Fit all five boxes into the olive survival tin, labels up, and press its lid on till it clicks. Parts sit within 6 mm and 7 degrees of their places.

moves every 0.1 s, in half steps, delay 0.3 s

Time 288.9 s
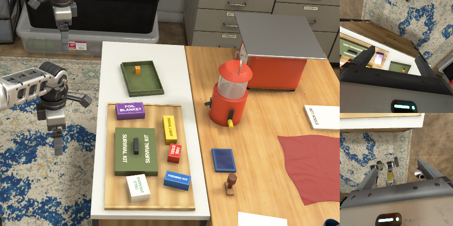C542 R446741487500600500528500404110e410665429 L437718577500600500472500596110e388675628

hold
B501500497
B505500489
B510500477
B515500465
L502500498 B519499455
R500500498 L502500498 B523499447
B526498439
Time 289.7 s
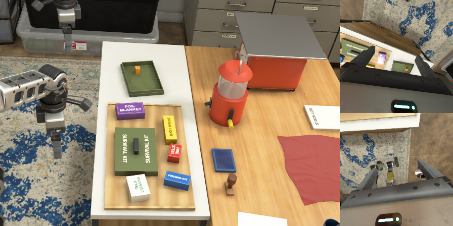C542 R447741483500600500523500403110e409665427 L442718573500600500477500597110e393675627

B528498432
R500500498 L500500498 B530498427
B532498424
B533498423
B532498424
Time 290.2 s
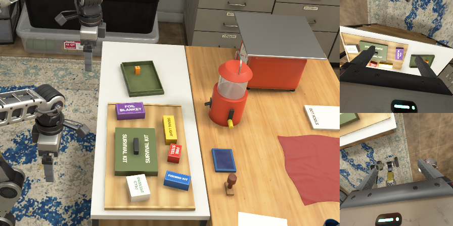C542 R448741462500600500500500400110e399665416 L464718551500600500500500600110e426675615

B531498426
R498500500 B530498429
B527498435
B524498442
B521499450
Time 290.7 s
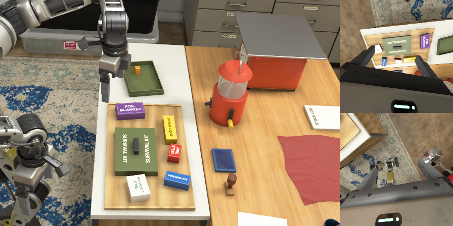C542 R443741436500600500472500404110e382665406 L484718516500600500528500596110e466675589

B517499460
R502500502 B512500471
L500500502 B507500482
B503500492
R502500502 L500500504
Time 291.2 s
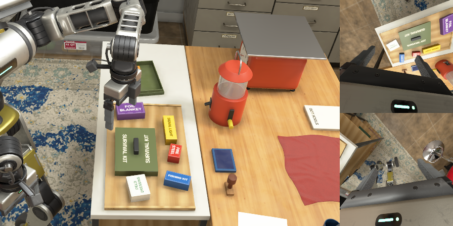C542 R435741419500600500454500411110e369665402 L491719490500600500546500589110e489675563

hold
R500500500
hold
hold
hold
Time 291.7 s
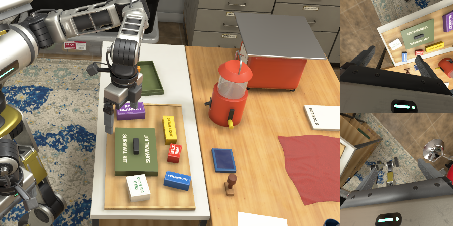C542 R434741418500600500452500412110e367664401 L491718488500600500548500588110e492675559

L504504500500496500486
L510510502500488500500
L520520502500478500500
L526526504500472500500
L532532503500468500500
L534532503500464500500
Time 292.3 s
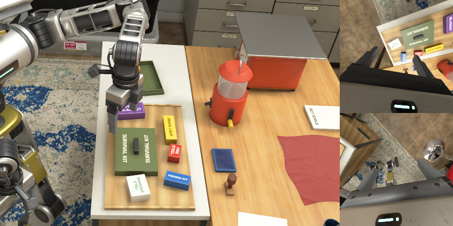C542 R434741418500600500452500412110e367665401 L493720488500600500543500590096e492676559

L532532503500464500500
L532534503500464500500
L534534501500464500500
L534534503500464500500
L534532503500464498500
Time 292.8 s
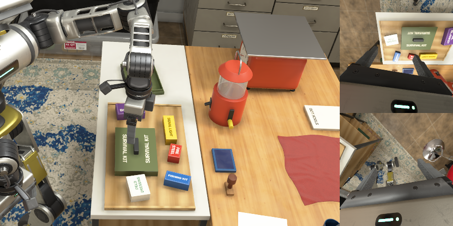C542 R434741418500600500452500412110e367665401 L501729489500600500512500599096e494679560

L532532503500464498500
L532534503500464500500
L534532503500464500500e502508498
L534532503500464500500
L532532501500464500500
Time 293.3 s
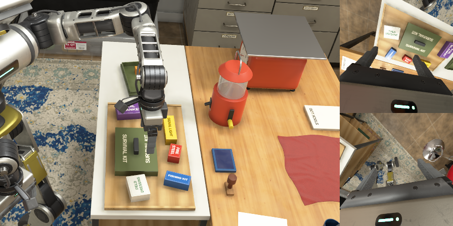C542 R434741418500600500452500412110e367665401 L510738490500600500477500597096e495684560

L532534503500464500500
L532532503498464498500
L532534503500464498500
L532534503500464500500
L532536501500464500500
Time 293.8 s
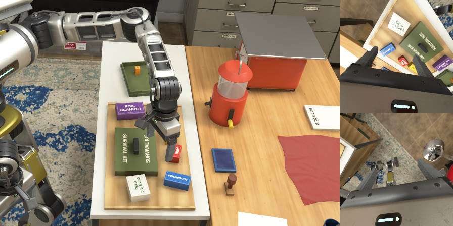C542 R434741418500600500452500412110e367664401 L520747491500600500445500584096e496687558

L532534503500464500500
L528536504500464500500
L528536502500464500500
L526538502500464500500
L524540502500464498500
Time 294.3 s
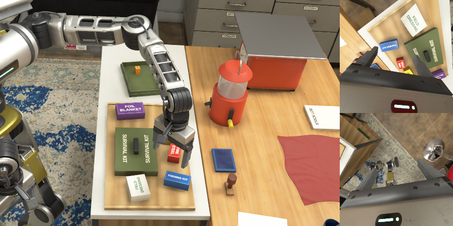C542 R434741418500600500452500412110e367664401 L528757492500600500420500560096e497692556

L520540504500466498500
L516536502500470500500
L510528502500478500500
L504518500500486500500
L502508500
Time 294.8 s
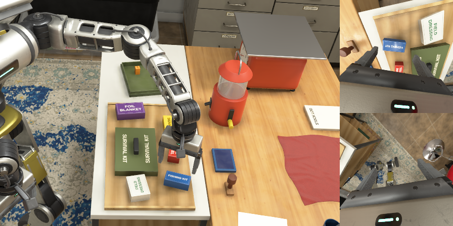C542 R434741418500600500452500412110e367664401 L535767492500600500405500530096e497698552

hold
hold
L500510498
L500524498
L500538498
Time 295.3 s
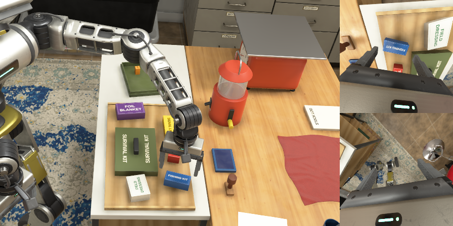C542 R434741418500600500452500412110e367664401 L536771492500600500402499521096e497701551

L502544500
L502534500
L500520500
L500508498
hold
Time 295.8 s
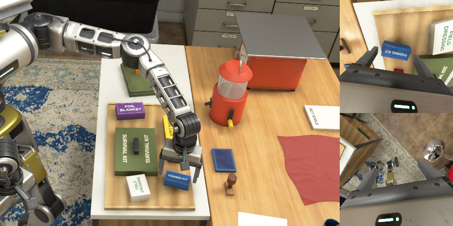C542 R434741418500600500452500412110e367664401 L536779492499600501402499521096e496705549

L500500500
L500500500500500500480
hold
hold
L500500500500500500497
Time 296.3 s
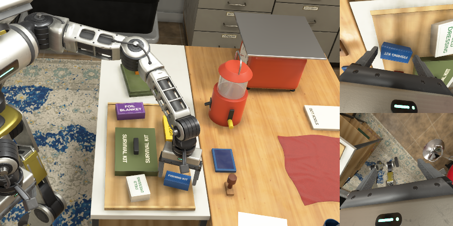C542 R434741418500600500452500412110e367664401 L536781492500600500402500521096e496706548

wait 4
L500486500
L500468502
L498444512
L492428528500498500500e505450544
L487440560500494500500e505452574
